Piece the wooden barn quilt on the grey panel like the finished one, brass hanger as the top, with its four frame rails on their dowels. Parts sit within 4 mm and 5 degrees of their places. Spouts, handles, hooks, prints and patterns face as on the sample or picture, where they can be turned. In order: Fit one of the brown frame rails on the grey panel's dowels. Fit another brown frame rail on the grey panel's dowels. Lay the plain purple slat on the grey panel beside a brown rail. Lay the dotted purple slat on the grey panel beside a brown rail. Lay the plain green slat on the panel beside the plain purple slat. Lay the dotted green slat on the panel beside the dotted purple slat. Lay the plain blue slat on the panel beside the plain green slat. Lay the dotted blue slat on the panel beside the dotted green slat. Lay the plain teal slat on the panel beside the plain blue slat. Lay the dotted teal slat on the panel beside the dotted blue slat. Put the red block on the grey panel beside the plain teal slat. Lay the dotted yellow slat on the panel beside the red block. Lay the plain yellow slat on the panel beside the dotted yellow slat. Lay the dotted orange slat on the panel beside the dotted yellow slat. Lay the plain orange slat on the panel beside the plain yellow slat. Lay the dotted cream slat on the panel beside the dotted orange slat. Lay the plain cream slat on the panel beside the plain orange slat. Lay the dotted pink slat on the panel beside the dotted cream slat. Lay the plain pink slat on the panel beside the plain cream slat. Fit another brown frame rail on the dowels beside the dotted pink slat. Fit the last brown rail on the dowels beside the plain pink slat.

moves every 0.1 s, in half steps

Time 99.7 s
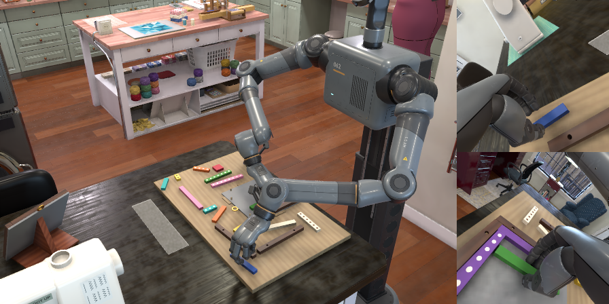C532 R527738557501600498554498416018t516529623i525563625m506564624r486542556e515660661 L505735485498600498573503568024t517474624i525433625m506433625r487460567e615684499

R501498503488500492500t500498500
R497496505477498484500i500501500
R495494506472498481500i500502500m500501500r500499503
R495494506472498481500r500499505
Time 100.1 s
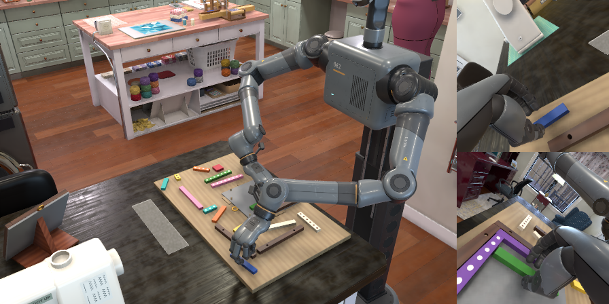C532 R527736558513597482553478418022t516528623i525566625m506567624r487542558e518662665 L505735485498600498573503568024t517474624i525433625m506433625r487460567e615684499

R497496505473498482500t501499500r500499505
R497496501475498483500i500501500r500499506
R505498491483498489500r500499505
R511500483
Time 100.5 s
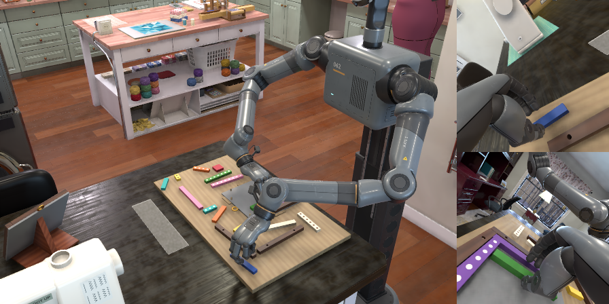C532 R527735557523592468551461424024t517527623i525567625m506567624r487540564e523669669 L505735485498600498573503568024t517474624i525433625m506433625r487460567e615684499

R515500481r500500502
R516498481e493498487
R514500487500500500500r500500501e494496490
R507498495
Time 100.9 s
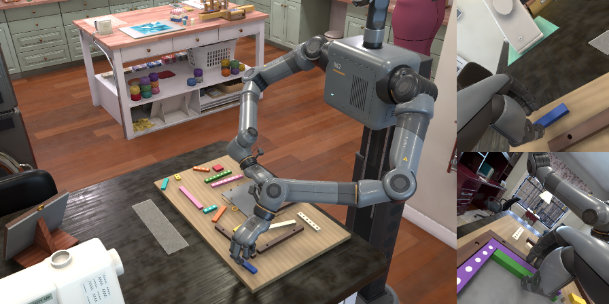C532 R530735553523592468551460424024t517527623i525567625m506567624r487540566e522669666 L505735485498600498573503568024t517474624i525433625m506433625r487460567e615684499

R497484505
R489472517
R478474525504500502500
R467482533509500505500
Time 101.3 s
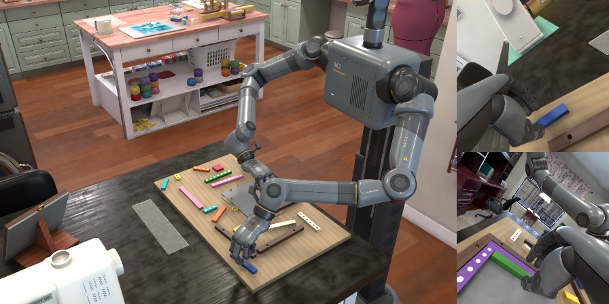C532 R527731557522593469552462423024t517527623i525567625m506567624r487540567e521666669 L505735485498600498573503568024t517474624i525433625m506433625r487460567e615684499

R451490547510500507500
R435494561512498508500
R429498567513498509500e494464524
R428500569513498509500
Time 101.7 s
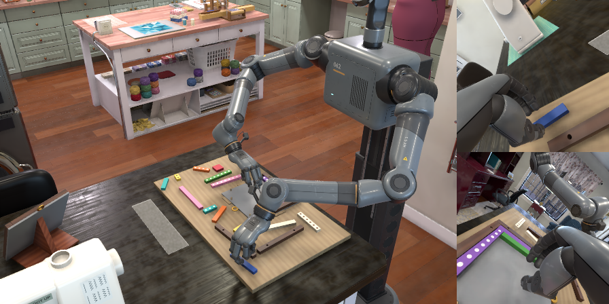C532 R513730570516596478554472421024t517527623i525567625m506567624r487540567e520659674 L505735485498600498573503568024t517474624i525433625m506433625r487460567e615684499

R427500568513500509500
R428500569514500507500
R429498567513498509500
R427500568513498509500e497474510
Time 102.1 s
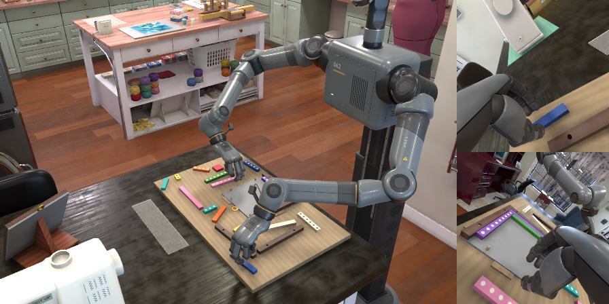C532 R499730584511598486556482419024t517527623i525567625m506567624r487540567e520654678 L505735485498600498573503568024t517474624i525433625m506433625r487460567e615684499

R427504568513500509500
R430508565513500509500
R447514551512498508500
R462516534510498507500
